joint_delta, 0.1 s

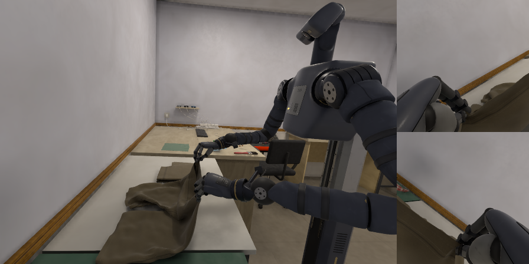R joints 4 35 -35 111 1 -24 37, 514 -106 196, 47 31 -83, 76 33 56, 0, tips 13 44 124, 21 53 126, 3 50 125, -12 47 122, -27 49 110. L joints -18 44 -14 115 23 -9 29, 460 210 196, 46 -43 -78, -82 12 -56, 0, tips 11 -51 120, 21 -55 126, 4 -58 128, -13 -47 122, -28 -49 109. Torso joints 877. Base. Camera 430 800 532, 10 -98 -20, -99 -11 6

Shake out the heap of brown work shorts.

R450493515501473515501500t506536479i498476489m502490494r500500500l500501500 L462479501495480515485500t508478487i498522490m501514492l500500500
